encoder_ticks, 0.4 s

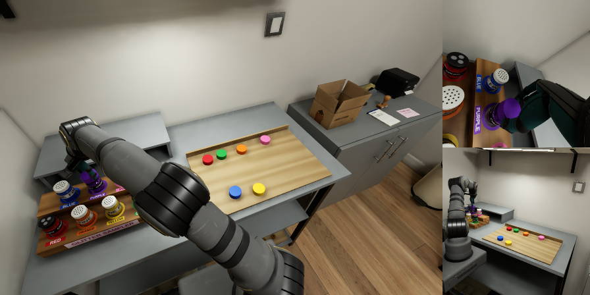R joints -50 38 -23 68 24 45 -20, 519 362 988, -2 -6 -100, 73 69 -6, 24, tips 13 13 105, 13 64 105, 6 37 53. Torso joints 510. Base. Camera 15 129 1485, 65 -27 -71, -38 -93 0
1476,2478,1790,2816,2317,2557,1822,24,13,13,105,13,64,105,6,37,53,510,0,0,2048

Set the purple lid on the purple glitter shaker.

1477,2482,1796,2834,2320,2535,1815,9,14,28,102,14,50,103,6,37,53,510,0,0,2048
